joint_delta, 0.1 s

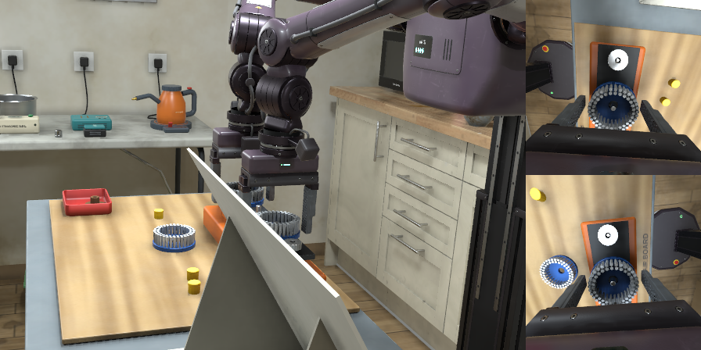R joints 100 21 -116 98 -67 6 77, 460 -70 97, 0 0 -100, -100 2 0, 92. L joints 99 28 -115 101 -69 4 71, 463 110 96, 0 0 -100, 100 -1 0, 92. Torso joints 787. Base. Camera 828 1040 435, -33 -91 -25, -94 33 5

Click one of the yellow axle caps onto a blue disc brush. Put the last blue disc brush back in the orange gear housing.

R505502503502496504500500 L505503503504495504501500 B500500500
